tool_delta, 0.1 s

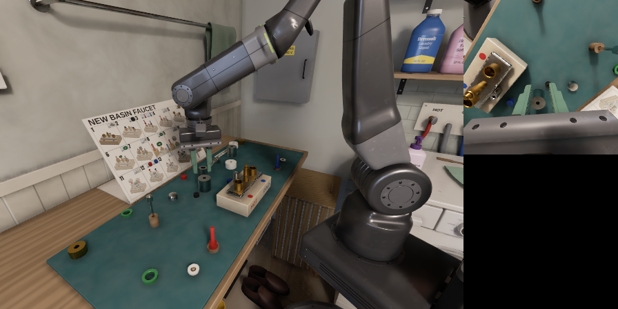R -88 298 550, 0 100 0, -96 0 -27, 29. Base. Camera 441, 0 42 91, 100 0 0

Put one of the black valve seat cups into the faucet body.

R497501503500500501500 B500500500
